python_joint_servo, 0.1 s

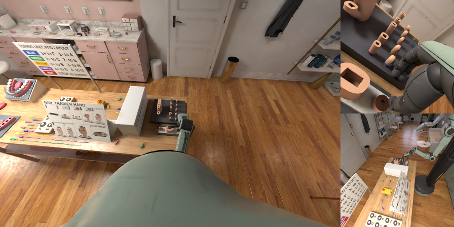R joints 21 0 107 8 -70 -12, 558 -133 897, 2 0 -100, 99 -16 2, 41, tips 14 31 148, 31 89 151, 12 92 151, -14 48 79. Torso joints 752. Base. Head -6 55. Camera 102 -6 1722, 57 -6 -82, -10 -99 0
arm.servo_j([0.363, -0.007, 1.875, 0.132, -1.213, -0.204])
arm.gripper.move(0.041)
arm.move_thumb(0.014, 0.031, 0.148)
arm.move_index(0.031, 0.089, 0.151)
arm.move_middle(0.012, 0.092, 0.151)
arm.move_ring(-0.014, 0.048, 0.079)
torso.move(0.752)
base.move(0.000, 0.000, 0.000)
head.move(-0.104, 0.960)

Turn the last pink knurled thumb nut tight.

arm.servo_j([0.372, -0.010, 1.870, 0.121, -1.220, -0.185])
arm.gripper.move(0.047)
arm.move_thumb(0.019, 0.019, 0.150)
arm.move_index(0.031, 0.086, 0.150)
arm.move_middle(0.007, 0.085, 0.151)
head.move(-0.106, 0.959)
